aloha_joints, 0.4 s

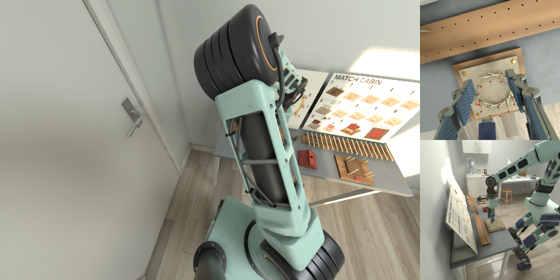R joints -65 45 -64 113 50 56 139, 457 122 86, 0 -1 -100, 27 -96 1, 53. Torso joints 326. Camera -19 168 649, 48 26 -84, 47 -88 0
[-1.135, 0.789, -1.124, 1.976, 0.878, 0.971, 2.432, 0.38, 0.326]

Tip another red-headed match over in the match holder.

[-1.137, 0.787, -1.128, 1.974, 0.872, 0.978, 2.436, 0.39, 0.326]
